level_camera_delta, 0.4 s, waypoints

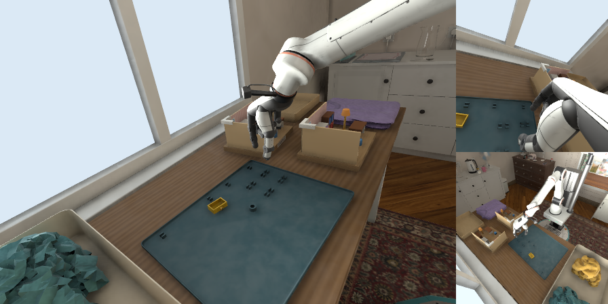R 53 350 654, -9 99 -5, -31 2 95, 39, tips 22 24 176, 22 108 178, 9 62 106, -14 57 94, -31 55 85. Base. Camera 486, -7 47 88, 99 14 0

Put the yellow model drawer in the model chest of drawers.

R453514466500551503501t500500500i500500500m500500500r500500500l500500500
